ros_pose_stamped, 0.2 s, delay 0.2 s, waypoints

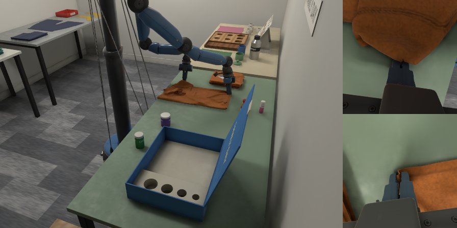R 659 -148 16, 16 -7 -98, -40 -92 0, 7. L 369 56 17, -14 -38 -91, -94 35 0, 2. Base. Camera 157 -1697 881, 5 83 -55, 100 -7 -1
right_pose: {position: {x: 0.6593, y: -0.1483, z: 0.0163}, orientation: {x: 0.975, y: -0.202, z: 0.087, w: 0.018}}
right_gripper: {position: 0.0072}
left_pose: {position: {x: 0.3687, y: 0.0559, z: 0.0175}, orientation: {x: 0.558, y: -0.803, z: 0.120, w: 0.170}}
left_gripper: {position: 0.0022}
base: {forward: 0.0000, left: 0.0000, turn_left: 0.000}

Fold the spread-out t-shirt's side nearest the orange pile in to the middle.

right_pose: {position: {x: 0.6613, y: -0.1484, z: 0.0163}, orientation: {x: 0.976, y: -0.199, z: 0.084, w: 0.017}}
right_gripper: {position: 0.0080}
left_pose: {position: {x: 0.3744, y: 0.0655, z: 0.0225}, orientation: {x: 0.558, y: -0.802, z: 0.122, w: 0.173}}
left_gripper: {position: 0.0000}
base: {forward: 0.0000, left: -0.0003, turn_left: 0.001}
